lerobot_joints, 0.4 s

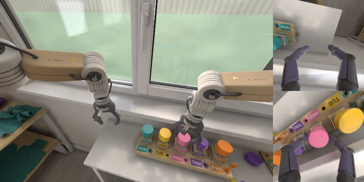R joints 102 24 -115 97 -69 7 118, 405 -214 136, 0 0 -100, 71 70 0, 59, tips 0 -38 146, 0 38 147. L joints 107 12 -114 83 -71 18 72, 436 157 183, 0 0 -100, 0 100 0, 54, tips 0 35 146, 0 -35 147. Torso joints 516. Base. Camera 108 3 638, 79 4 -61, 5 -100 0
{"right_j1.pos": 102.2, "right_j2.pos": 23.6, "right_j3.pos": -114.9, "right_j4.pos": 96.7, "right_j5.pos": -68.7, "right_j6.pos": 7.5, "right_j7.pos": 117.8, "right_grip.pos": 47, "right_thumb_x.pos": 0.0, "right_thumb_y.pos": -37.7, "right_thumb_z.pos": 146.1, "right_index_x.pos": 0.0, "right_index_y.pos": 38.0, "right_index_z.pos": 146.8, "left_j1.pos": 107.1, "left_j2.pos": 11.6, "left_j3.pos": -113.9, "left_j4.pos": 83.4, "left_j5.pos": -71.2, "left_j6.pos": 17.7, "left_j7.pos": 71.6, "left_grip.pos": 42, "left_thumb_x.pos": 0.0, "left_thumb_y.pos": 35.4, "left_thumb_z.pos": 146.1, "left_index_x.pos": 0.0, "left_index_y.pos": -34.7, "left_index_z.pos": 146.8, "t1.pos": 515.9, "forward.pos": 0.0, "left.pos": 0.0, "turn_left.pos": 0.0}

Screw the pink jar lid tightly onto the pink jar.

{"right_j1.pos": 106.9, "right_j2.pos": 21.7, "right_j3.pos": -122.9, "right_j4.pos": 98.3, "right_j5.pos": -61.3, "right_j6.pos": 10.4, "right_j7.pos": 64.1, "right_grip.pos": 48, "right_thumb_x.pos": 0.0, "right_thumb_y.pos": -39.2, "right_thumb_z.pos": 146.1, "right_index_x.pos": 0.0, "right_index_y.pos": 38.1, "right_index_z.pos": 146.7, "left_j1.pos": 107.0, "left_j2.pos": 11.6, "left_j3.pos": -113.9, "left_j4.pos": 83.4, "left_j5.pos": -71.2, "left_j6.pos": 17.6, "left_j7.pos": 71.6, "left_grip.pos": 42, "left_thumb_x.pos": 0.0, "left_thumb_y.pos": 35.1, "left_thumb_z.pos": 146.2, "left_index_x.pos": 0.0, "left_index_y.pos": -35.2, "left_index_z.pos": 146.4, "t1.pos": 516.9, "forward.pos": -0.1, "left.pos": 0.0, "turn_left.pos": 0.0}
